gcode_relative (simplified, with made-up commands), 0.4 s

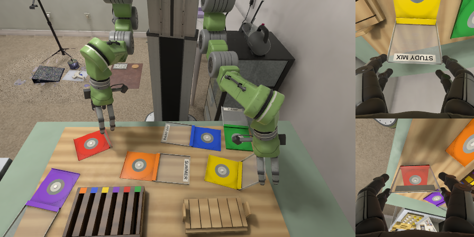R 478 -176 131, 12 -16 -98, 80 60 0, 106, tips 18 -63 148, 18 59 148, -18 65 146, -18 -64 146. L 579 418 135, 5 39 -92, -99 12 -1, 114, tips 18 65 147, 18 -65 146, -18 -59 148, -18 58 147. Base. Camera 906 152 662, -66 -6 -75, -14 99 4

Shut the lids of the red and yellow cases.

T1 G91 G1 X40.0 Y-54.3 Z-24.4 A8.0 B5.8 C0.4 S106.1
T2 G91 G1 X-6.9 Y-53.0 Z3.1 A0.5 B0.0 C-0.3 S98.8
T2 M100 (thumb) 0.0 -1.9 0.6
